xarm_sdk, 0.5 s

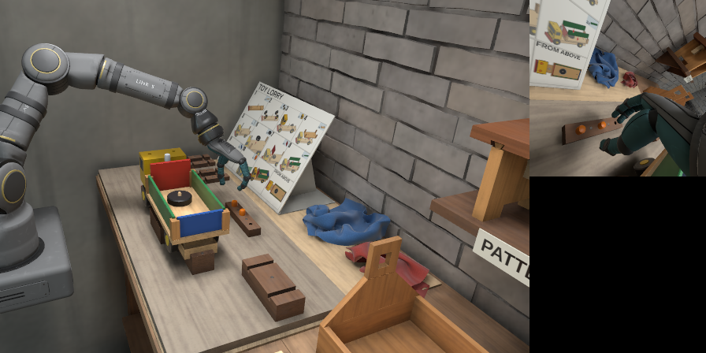R 563 -24 115, 0 0 -100, 61 -79 0, 38, tips 12 14 105, 20 64 105, 5 65 105. Camera 147 -914 576, 45 79 -41, 88 -47 6
arm.set_servo_cartesian([563.2, -23.6, 114.9, 180.0, 0.3, 37.9])
arm.set_gripper_position(403)
arm.move_thumb(12.2, 13.7, 105.1)
arm.move_index(20.3, 64.5, 105.2)
arm.move_middle(5.5, 64.5, 105.0)

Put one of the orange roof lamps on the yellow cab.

arm.set_servo_cartesian([582.2, -1.6, 74.9, 179.9, 0.3, 43.2])
arm.set_gripper_position(402)
arm.move_thumb(12.2, 13.8, 105.1)
arm.move_index(20.3, 64.4, 105.2)
arm.move_middle(5.4, 64.2, 105.0)
